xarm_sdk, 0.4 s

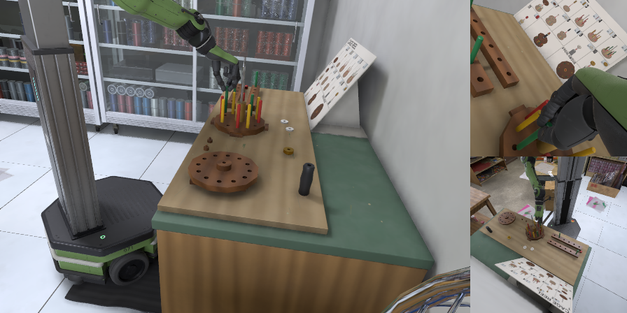R 325 -401 871, 6 -10 -99, 96 -27 9, 0, tips 15 40 124, 24 54 125, 6 56 125, -10 43 55. Base. Camera -275 -1229 1169, 55 69 -48, 80 -59 7
arm.set_servo_cartesian([325.3, -400.7, 870.6, 175.0, 4.8, 73.9])
arm.set_gripper_position(3)
arm.move_thumb(15.5, 39.6, 124.2)
arm.move_index(23.5, 54.0, 125.4)
arm.move_middle(6.0, 56.0, 125.2)
arm.move_ring(-10.3, 42.7, 55.4)
base.move(0.0, 0.0, 0.0)

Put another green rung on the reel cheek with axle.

arm.set_servo_cartesian([327.3, -398.5, 854.1, 175.2, 4.7, 74.0])
arm.set_gripper_position(0)
arm.move_thumb(15.5, 46.9, 121.9)
arm.move_index(23.0, 51.2, 124.1)
arm.move_middle(5.6, 52.3, 123.8)
arm.move_ring(-10.2, 41.9, 55.9)
